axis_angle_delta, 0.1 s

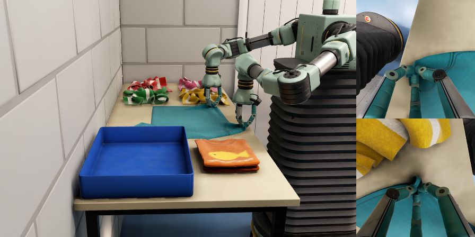R 493 -127 26, 0 0 -100, -49 87 0, 3, tips 0 -5 146, 9 6 145, -9 8 146. L 404 168 26, 0 0 -100, 65 76 0, 2, tips 0 7 147, 7 -6 147, -9 -6 146. Base. Camera 751 1538 506, -6 -95 -31, -100 6 1

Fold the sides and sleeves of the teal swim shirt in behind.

right position: -1.3 0.1 0.1; gripper: 4.3; thumb: 0.0 3.1 -2.5; index: -3.5 -2.0 -3.3; middle: 3.8 -2.4 -3.8
left position: -1.3 0.2 0.1; gripper: 4.7; thumb: 0.0 -3.4 -2.7; index: -3.7 2.4 -4.0; middle: 3.7 2.2 -3.7
base: 0.0 0.0 0.0
